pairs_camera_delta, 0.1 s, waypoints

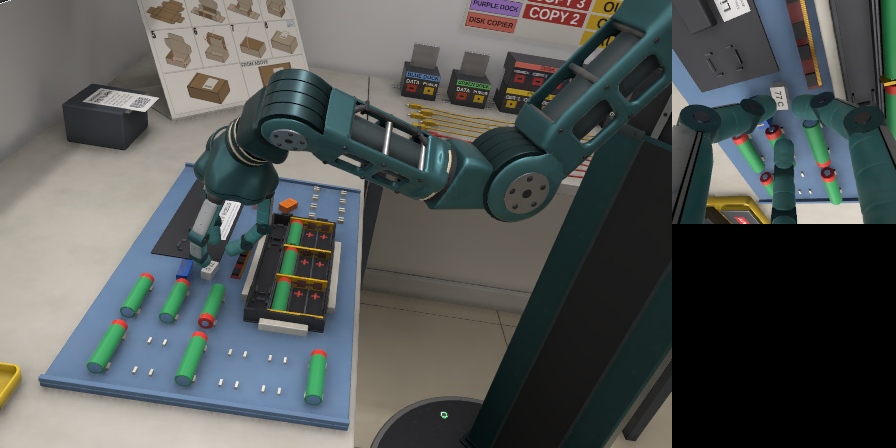R -151 25 694, -31 78 55, 56 61 -56, 28, tips 0 -16 153, 14 8 153, -30 17 153. Base. Camera 1296, 14 -83 -54

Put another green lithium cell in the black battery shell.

position x=-42 y=+17 z=-35 rotation rx=+6.0 ry=-19.7 rz=-19.7 grip=-1 thumb thumb_x=+0 thumb_y=+1 thumb_z=+0 index index_x=-1 index_y=+0 index_z=+0 middle middle_x=+0 middle_y=+0 middle_z=+1 | base forward=+0 left=+0 turn_left=+0.0
